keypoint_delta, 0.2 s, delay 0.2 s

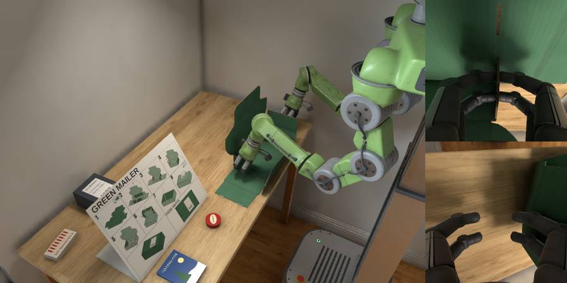R 329 985 1352, -33 93 -15, -51 -31 -80, 46, tips 18 -31 131, 18 31 131, -18 31 131, -18 -31 131. L 110 1006 1079, -25 96 15, -52 0 -86, 0, tips 18 9 129, 18 -6 129, -18 -6 129, -18 8 129. Base. Camera 1042, -1 63 78, 100 1 0

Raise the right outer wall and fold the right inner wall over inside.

R483478427468485542467495551t500500500i500500500m500500500r500500500 L500502500501501500501501500t500489492i500519486m500517486r500479486 B500500500
